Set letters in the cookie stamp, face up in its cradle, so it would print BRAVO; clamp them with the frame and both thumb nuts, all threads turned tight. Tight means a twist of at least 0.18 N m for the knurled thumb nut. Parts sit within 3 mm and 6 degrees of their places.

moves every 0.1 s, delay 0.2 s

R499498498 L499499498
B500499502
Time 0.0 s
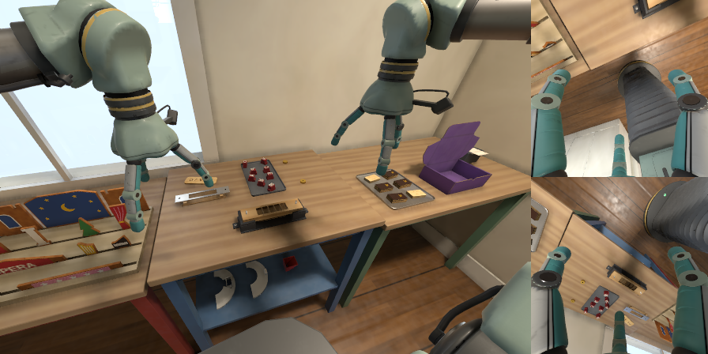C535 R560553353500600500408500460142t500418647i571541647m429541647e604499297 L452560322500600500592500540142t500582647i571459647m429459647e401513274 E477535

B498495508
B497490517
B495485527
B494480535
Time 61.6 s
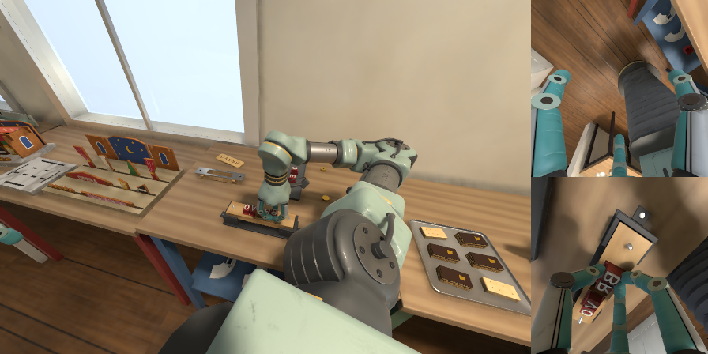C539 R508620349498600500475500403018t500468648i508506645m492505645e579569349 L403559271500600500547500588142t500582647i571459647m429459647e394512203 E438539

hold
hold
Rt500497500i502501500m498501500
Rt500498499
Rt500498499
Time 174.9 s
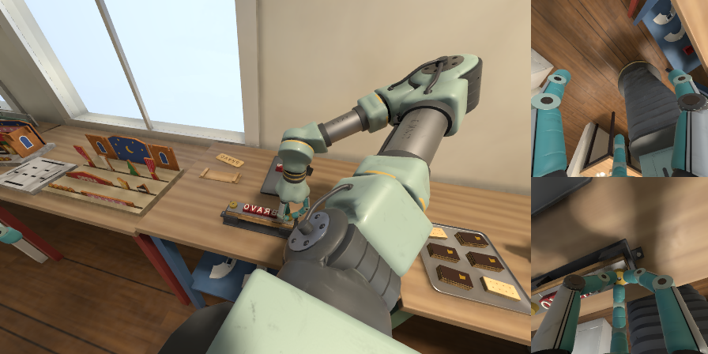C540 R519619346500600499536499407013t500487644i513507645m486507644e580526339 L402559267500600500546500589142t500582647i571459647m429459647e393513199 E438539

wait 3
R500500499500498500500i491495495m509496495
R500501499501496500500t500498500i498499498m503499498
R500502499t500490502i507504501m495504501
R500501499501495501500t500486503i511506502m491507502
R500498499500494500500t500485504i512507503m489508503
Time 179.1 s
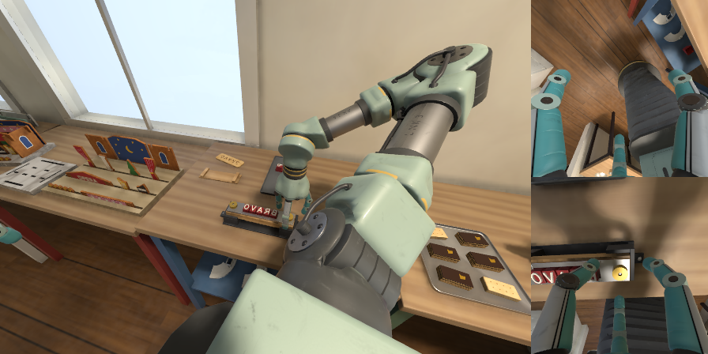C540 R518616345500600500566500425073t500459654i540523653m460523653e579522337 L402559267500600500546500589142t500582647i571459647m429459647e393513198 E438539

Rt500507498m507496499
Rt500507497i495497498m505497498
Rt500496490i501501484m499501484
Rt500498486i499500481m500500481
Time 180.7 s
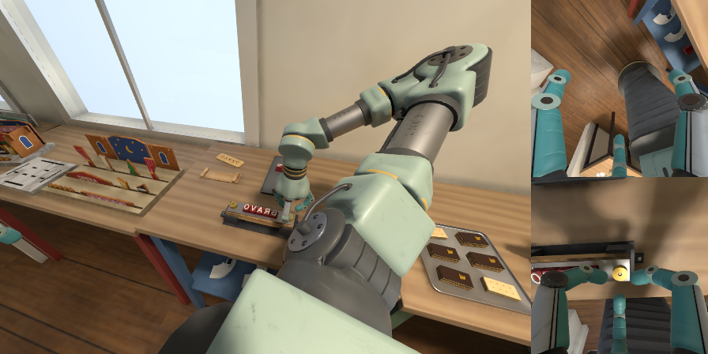C540 R518617345499600500566500425035t500474632i522512632m478513632e579522337 L402559267500600500546500589142t500582647i571459647m429459647e393513198 E438539

R501516498
R501516498
R501513498
hold
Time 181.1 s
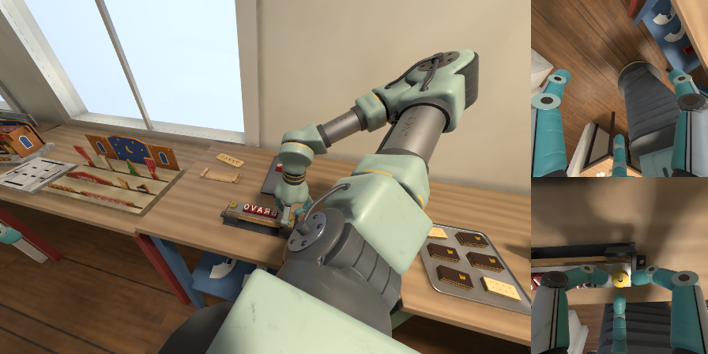C540 R518621345499600500566500425035t500474632i522513632m478513633e578525339 L402559267500600500546500589142t500582647i571459647m429459647e393513198 E438539

hold
hold
hold
R500499499501501500500t500504500i496498500m504498500
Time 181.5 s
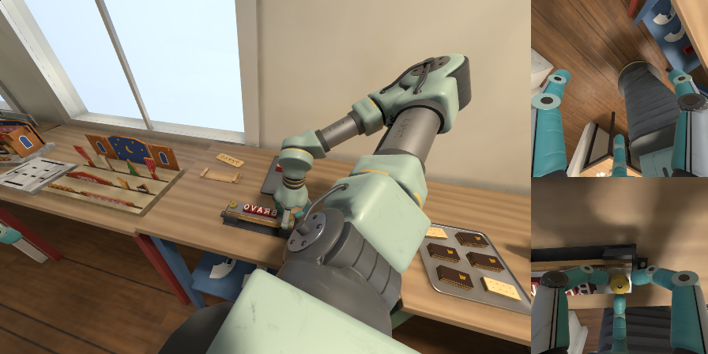C540 R518624345499600500566500425035t500474632i522513632m478513633e577526340 L402559267500600500546500589142t500582647i571459647m429459647e393513198 E438539

Rt500511500i491495500m510495500
R501499499500502500500t500504498i495497497m505497497
R501498499500502500500t500508495i488493492m512493492
R501499499500502500500t500512492i483490486m516491487
R500498499500503500500t500511493i484491488m515492489
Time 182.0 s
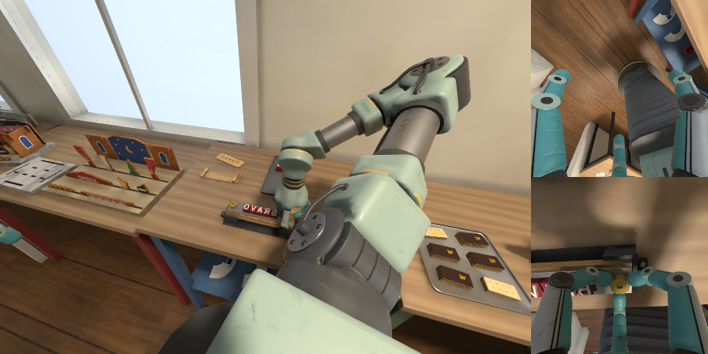C540 R518624345500600500565500424023t500480632i517510632m483510632e577527341 L402559267500600500546500589142t500582647i571459647m429459647e393513198 E438539

R500498498500504500500t500508496i488493492m511494493
R500497498500507500500t500508495
R500497498500511500500t500507496
R500498499500514500500
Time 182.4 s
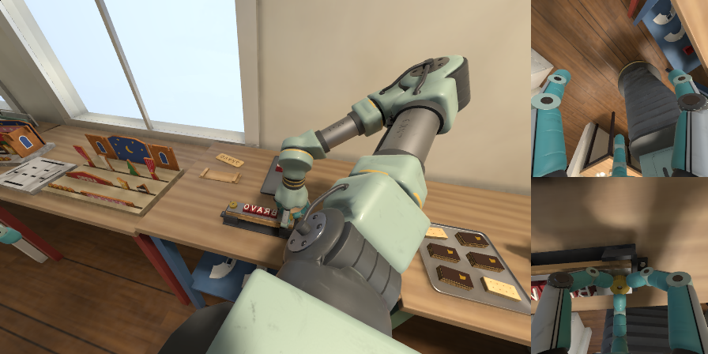C540 R518625345500600500563500422021t500482631i516509631m485509631e577527341 L402559267500600500546500589142t500582647i571459647m429459647e393513198 E438539

R501498499500517500500m510493493
R501498499501518500500
R501498499501518500500t500508495i486494491
R501498499500518500500t500510494i484494489m511490491
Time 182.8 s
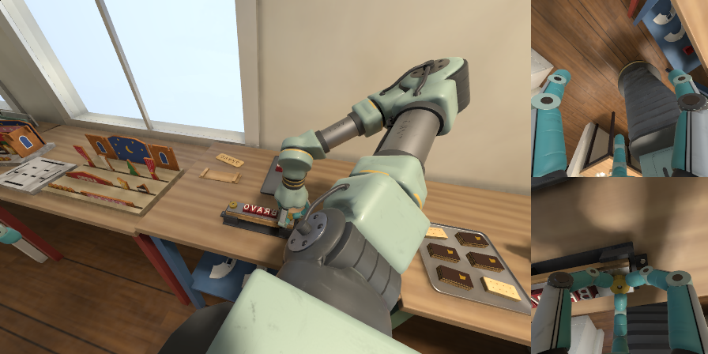C540 R518625345500600500551500414020t500482631i517508631m486510630e578527341 L402559267500600500546500589142t500582647i571459647m429459647e393513198 E438539

R501498499500519500500t500511492i482494487m513489489
R501498499500519500500t500512492i481493486m513488488
R500498499500519500500
R500498498500519500500
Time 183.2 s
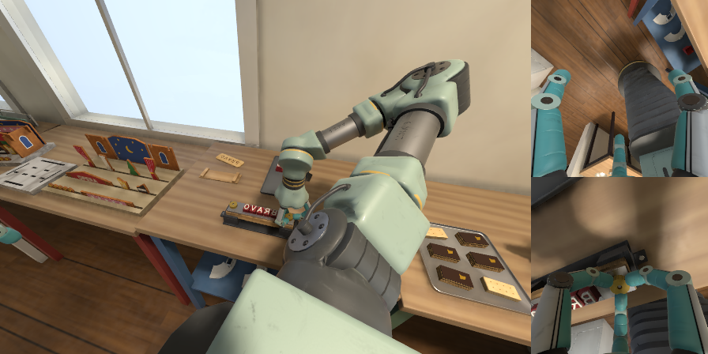C540 R518625345500600500534500406020t500482631i517507631m486510630e579528340 L402559267500600500546500589142t500582647i571459647m429459647e393513198 E438539

R500497498500519500500
R500498499500519500500
R501498499500519500500i480494486m513487488
R501498499500518500500
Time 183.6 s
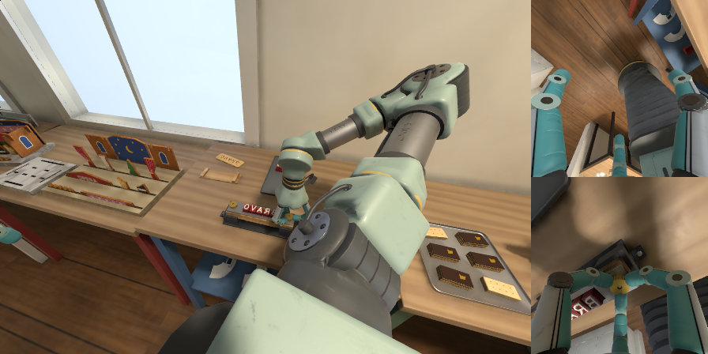C540 R518625345500600500516500401020t500482631i517507631m486510630e579529340 L402559267500600500546500589142t500582647i571459647m429459647e393513198 E438539

R501498499500515500500
R500498499500512500500
R500498499500509500500
R500498499500507500500
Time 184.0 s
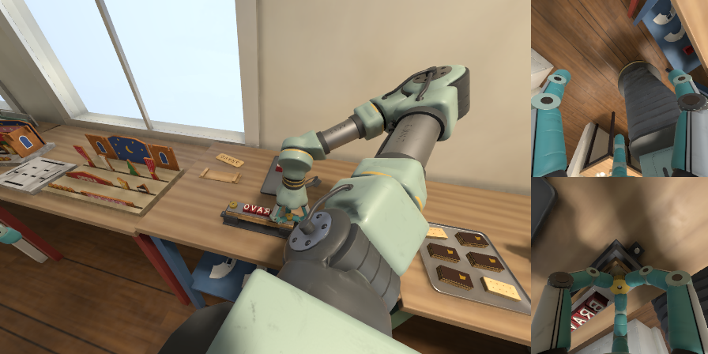C540 R518625345500600500498500400020t500482631i517507631m486510631e580530340 L402559267500600500546500589142t500582647i571459647m429459647e393513198 E438539

R500497499500507500500
R500498499500506500500i480495486m512486488
R501498499500505500500
hold
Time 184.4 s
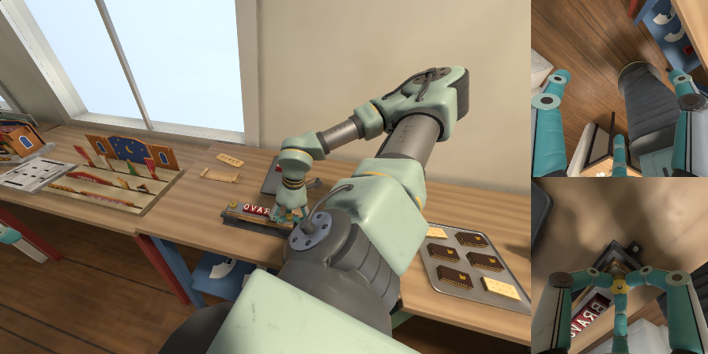C540 R518625345500600500491500400020t500482631i517507631m486510630e580531340 L402559267500600500546500589142t500582647i571459647m429459647e393513198 E438539

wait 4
R501497499
Rm512485489
hold
R501497498i479496487
hold
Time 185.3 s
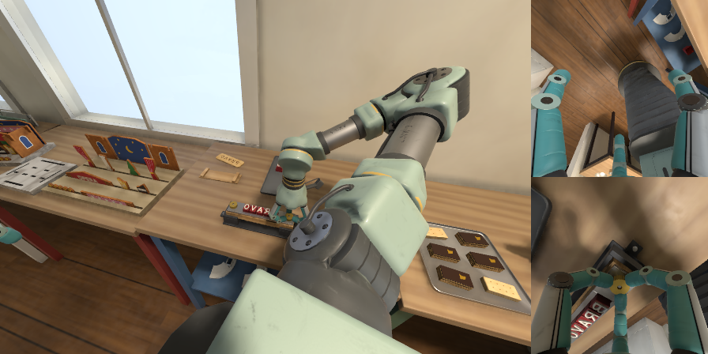C540 R518625345500600500488500401020t500482631i517507631m486510631e580531340 L402559267500600500546500589142t500582647i571459647m429459647e393513198 E438539

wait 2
R501498499500500500500t500509494i484497490m511491492
R501498499500499500500t500503498i494499497m504496497
R501498499500497500500t500499500i501500500m499500500
R500498499501495500500t500498500i502501500m498501500
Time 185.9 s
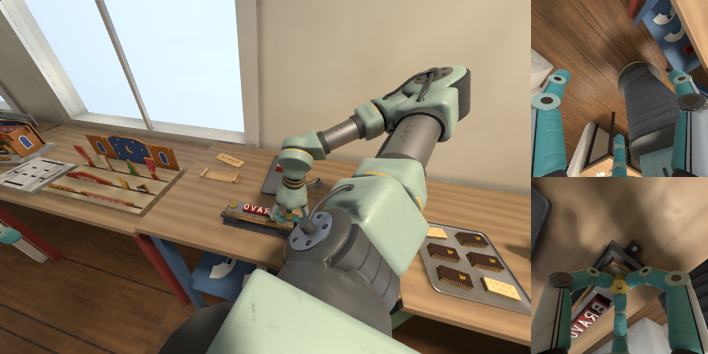C540 R519624345500600500488500401020t500482631i516508631m485510631e580530340 L402559267500600500546500589142t500582647i571459647m429459647e393513198 E438539

R500498499501492500500t500497500i503502500m497501500
R500498498501486500500t500496500i503502500m497502500
R500498498500470500500t500495500i504503500m496502500e497499502
R501498498500454500500t500496501m496501501
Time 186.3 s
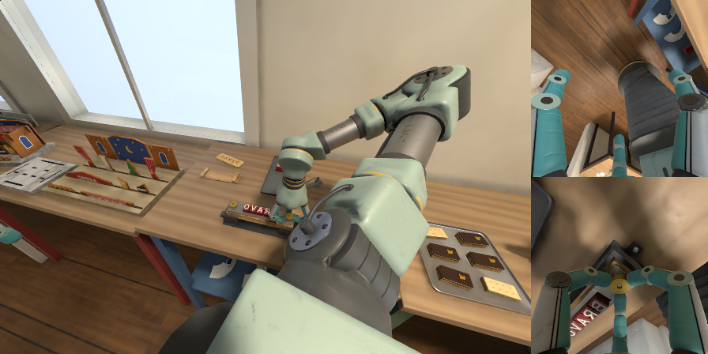C540 R518624345500600500494500400026t500479631i519509632m483511631e580530340 L402559267500600500546500589142t500582647i571459647m429459647e393513198 E438539

R501499499500441500500i502502501
R501499499500438500500
R500499499500453500500i500501501
R500498499500471500500i500501500
